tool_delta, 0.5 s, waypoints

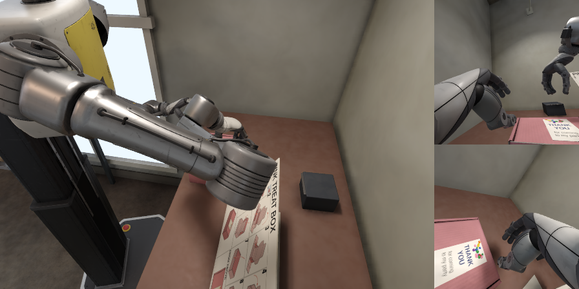R 34 597 703, 1 100 6, 87 -4 48, 40, tips 14 23 134, 25 79 136, 7 79 136, -11 80 131. L -92 611 893, 79 44 -43, -58 77 -26, 50, tips 13 -18 134, 25 -84 135, 7 -84 135, -11 -84 131. Base. Camera 1551, -1 65 76, 100 1 0

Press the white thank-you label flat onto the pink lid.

R502502453500500500509t500495500i500505500m500505500r500505500 L507464478500500500509t500505500i500495500m499495500r500495500 B500500500
